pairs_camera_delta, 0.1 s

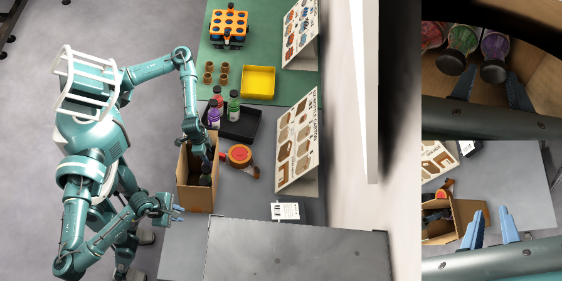R -107 256 1646, 53 28 80, -10 96 -27, 24. L -14 64 1990, 29 57 77, 14 -82 56, 45. Base. Camera 2703, -2 -59 -81

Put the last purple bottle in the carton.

R: position x=+0 y=+0 z=+0 | L: position x=-1 y=-24 z=-34 rotation rx=+0.0 ry=-0.1 rz=+0.1 | base forward=+0 left=+0 turn_left=+0.0
